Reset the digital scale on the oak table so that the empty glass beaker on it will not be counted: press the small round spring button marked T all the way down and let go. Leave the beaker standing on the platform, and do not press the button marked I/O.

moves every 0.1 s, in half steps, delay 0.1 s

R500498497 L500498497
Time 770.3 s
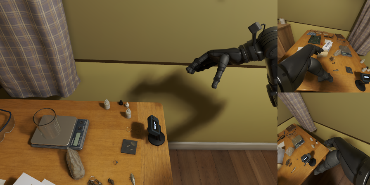C547 R560606371442566453451518585096t515488623i521606624m504606625r487607622l472604602e651630380 L528609271467568565593511535096t515512623i521394624m504394625r487393622l472396602e538597178

Rt507504501i500503499m500501500
Rt537527501i501509496m500509499r500504499
Rt558557487i503525486m500522495r499513495l497504497
Rt551582467i505531479m500539482r497528485l494509493
Rt512589453i505530475m500536479r495531480l490516486
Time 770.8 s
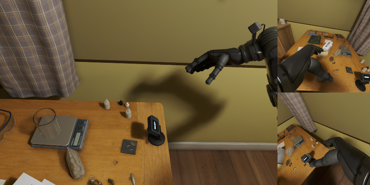C547 R560606371442566453451518585089t550511624i522614621m504616624r487611620l471605602e651630380 L528609271467568565593511535096t515512623i521394624m504394625r487393622l472396602e538597178

Rt487563462l491516485
Rt479533481i501504496m501508493r498509492l494508492
Rt489509496i499498502m501499501r500503497l497503497
Rt495494506i493475519m500472518r500490508l499499500
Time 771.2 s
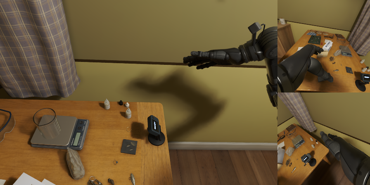C547 R560606371442566453451518585032t563599577i527641600m504651604r483642601l462619591e651630380 L528609271467568565593511535096t515512623i521394624m504394625r487393622l472396602e538597178

Rt492479512i490441528m499426517r502450520l502477512
Rt482465511i492420521m501401482r506409500l510437506
Rt470456500i497434507m502423454r507413461l515425477
Rt472465493i500464498m503465454r505448446l512447456
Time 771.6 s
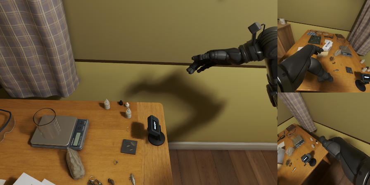C547 R560606371442566453451518585000t551583588i516589628m503579621r485592620l465591605e651630380 L528609271467568565593511535096t515512623i521394624m504394625r487393622l472396602e538597178

Rt481477493
Rt492490497i500497499l503499484
Ri501497499r500500497l501500495
R492498497504498501500t498498499i501496499
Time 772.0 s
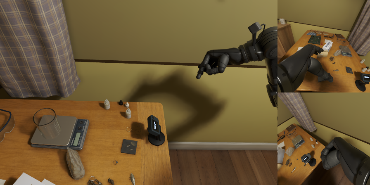C547 R560606371442566453451518585000t524547582i516553626m506544575r490540567l477539562e651630380 L528609271467568565593511535096t515512623i521394624m504394625r487393622l472396602e538597178

R475498494510492501500
R452498491516486501500t499499499i500499500
R432500488520482503500t499499499i500499500
R417502487525478506500t499499499
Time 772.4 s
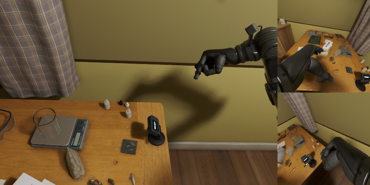C547 R556606370443568454447513584000t522545581i517549625m506544575r490540566l478538560e648629382 L528609271467568565593511535096t515512623i521394624m504394625r487393622l472396602e538597178

R410504485530476507500
R407504485530474507500t499500500
R405506484531474506500e453454529
R407510485530474507500e450452524
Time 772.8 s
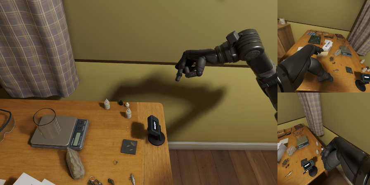C547 R539607368448575458434496575000t521544580i518547624m506544575r490540566l478538560e639622388 L528609271467568565593511535096t515512623i521394624m504394625r487393622l472396602e538597178

R405512484531474509500e448452521
R408514484531476509500 L501498499
R408518484532476507500
R410520485531474509500
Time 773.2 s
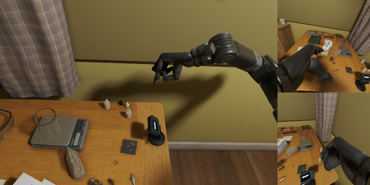C547 R520610366452581465422479559000t521544580i518547624m506544575r490540566l478538560e629612392 L528609271467568565593511535096t515512623i521394624m504394625r487393622l472396602e538597178

R410522485530474507500
R410524485530474507500
R412526485531474509500
R414530487531474509500
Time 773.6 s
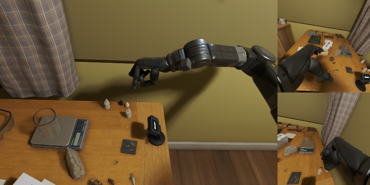C547 R502615364455585474414466539000t521544580i518547624m506544575r490540566l478538560e616604394 L528609271467568565593510535096t515512623i521394624m504394625r487393622l472396602e538597178

R414534487532474507500
R417538487530474507500
R418544488530474507500
R422548490531474509500
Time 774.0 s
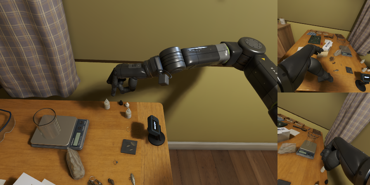C547 R485622362455588484411457514000t521544580i518547624m506544575r490540566l478538560e602596393 L528609271467568565593510535096t515512623i521394624m504394625r487393622l472396602e538597178

R425552490531474509500e422462476 Le499500501
R429558491531474509500e421462469
R432558494531476509500e420468467
R441562494530476507500e425486464
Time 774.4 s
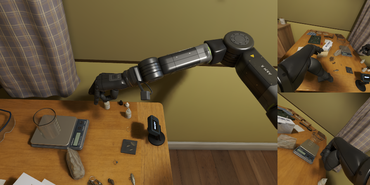C547 R470633360453588493413453489000t521544580i518547624m506544575r490540566l478538560e587589389 L528609271467568565593511535096t515512623i521394624m504394625r487393622l472396602e538597178

R451562496528478506500
R465556498524480504500
R476546498518484504500
R484534499513488504500
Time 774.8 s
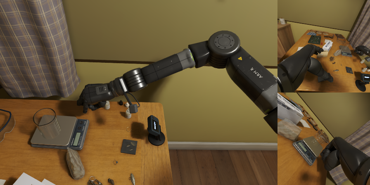C547 R459646360451587502418454467000t521544580i518547624m506544575r490540566l478538560e574587382 L528609271467568565593510535096t515512623i521394624m504394625r487393622l472396602e538597179

R490524499508492503500
R496512499506496503500
R499504499504498501500
R501500499
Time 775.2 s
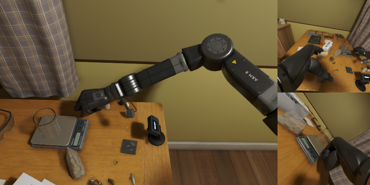C547 R456652360449586505421455459000t521544580i518547624m506544575r490540566l478538560e570588380 L528609271467568565593511535096t515512623i521394624m504394625r487393622l472396602e538597179

hold
R501498499
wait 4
R503494497
R504494496
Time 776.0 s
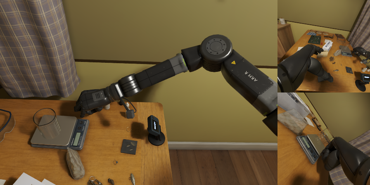C547 R456652360448586506421455458000t521544580i518547624m506544575r490540566l478538560e569589380 L528609271467568565593510535096t515512623i521394624m504394625r487393622l472396602e538597179

hold
hold
hold
R500508497
R496518496
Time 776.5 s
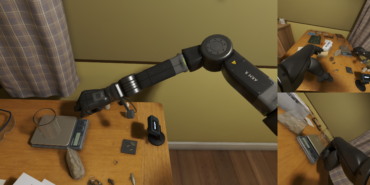C547 R456652360448586506421455458000t521544580i518547624m506544575r490540566l478538560e570589380 L528609271467568565593510535096t515512623i521394624m504394625r487393622l472396602e538597179

R496524496
R497520497
R501518499
R501516499e492506494
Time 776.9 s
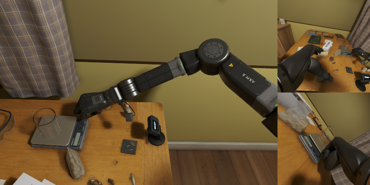C547 R455656360449586506421455458000t521544580i518547624m506544575r490540566l478538560e568593380 L528609271467568565593510535096t515512623i521394624m504394625r487393622l472396602e538597179

R501512499e489496491
R501510499e490498493
R503508497e493500496
R503508497e493500496
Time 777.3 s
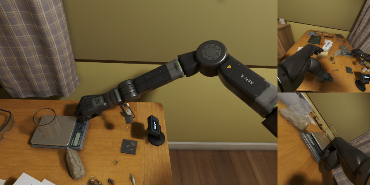C547 R455659360448585506421455458000t521544580i518547624m506544575r490540566l478538560e567593379 L528609271467568565593511535096t515512623i521394624m504394625r487393622l472396602e538597179

R503504497e493500496
R503506497e494502497
hold
hold
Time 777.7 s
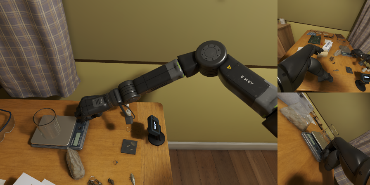C547 R455660360448585505421455458000t521544580i517547624m506544575r490540566l478538560e567593379 L528609271467568565593511535096t515512623i521394624m504394625r487393622l472396602e538597179

hold
R503490497i499502501
R506470497
R510438496
R518412496i499500500
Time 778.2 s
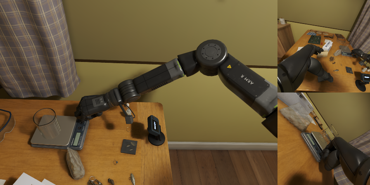C547 R455658360448586506421455458000t521544580i517549625m506544575r490540566l478538560e567592379 L528609271468568565593510535096t515512623i521394624m504394625r487393622l472396602e538597179

R533396493i500499500
R545390492
R557402492
R557420492
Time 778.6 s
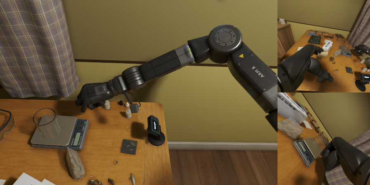C547 R460640359448585506421455458000t521544580i517548625m506544575r490540566l478538560e574578380 L528609271467568565593511535096t515512623i521394624m504394625r487393622l472396602e538597179

R548444492
R535464493
R520482494
hold
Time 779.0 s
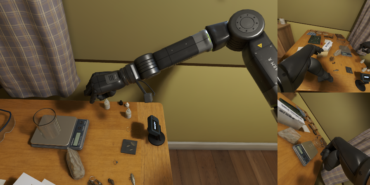C547 R470627358448585506421455458000t521544580i517548625m506544575r490540566l478538560e584567381 L528609271467568565593510535096t515512623i521394624m504394625r487393622l472396602e538597179

hold
hold
hold
Rt500500502i500503501
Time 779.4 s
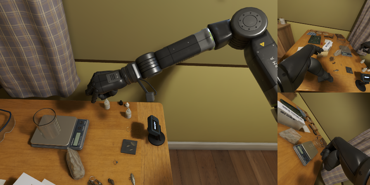C547 R470627358448585506421455458000t521544580i517548625m506544575r490540566l478538560e584567381 L528609271467568565593510535096t515512623i521394624m504394625r487393622l472396602e538597179

Rt499498518i499517504m499500511r500499505l500500501
Rt497481538i500533504m498509531r499502526l501497514
Rt495458541i501544501m498538547r497529551l499511539
Rt495448525i504540497m498560538r497557550l494543547
Rt497462507i504526496m499553519r499558529l493565528
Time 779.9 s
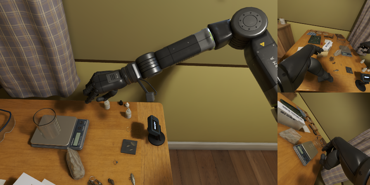C547 R470627358448586506421455458021t518529616i517577629m505553606r489542594l478535576e584567381 L528609271467568565593510535096t515512623i521394624m504394625r487393622l472396602e538597179

Rt499479498i503515496m500526502r500542505l496555505
Rm500510499r500517498l500524495
Rr500509499l501507497
Rl500504498
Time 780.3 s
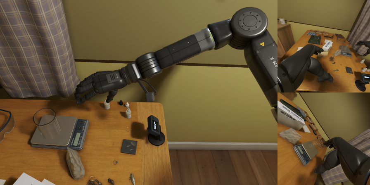C547 R470627358448586506421455458096t515489623i521602626m504603625r488603622l472600604e584567381 L528609271467568565593510535096t515512623i521394624m504394625r487393622l472396602e538597179

Rr500502500l500503499
Rl499503499
hold
hold
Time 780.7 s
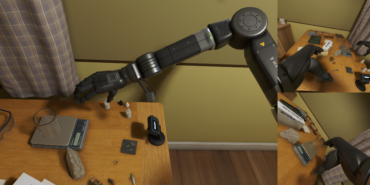C547 R470627358448585506421455458096t515487623i521602625m504606625r488607622l472603603e584567381 L528609271467568565593510535096t515512623i521394624m504394625r487393622l472396602e538597179

hold
hold
hold
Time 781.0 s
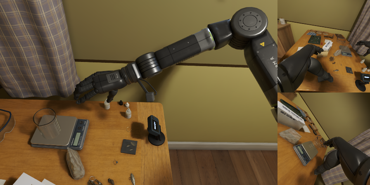C547 R470627358448585506421455458096t515487623i521602625m504606625r488607622l472603603e584567381 L528609271467568565593510535096t515512623i521394624m504394625r487393622l472396602e538597179

hold
hold
hold
hold
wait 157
done
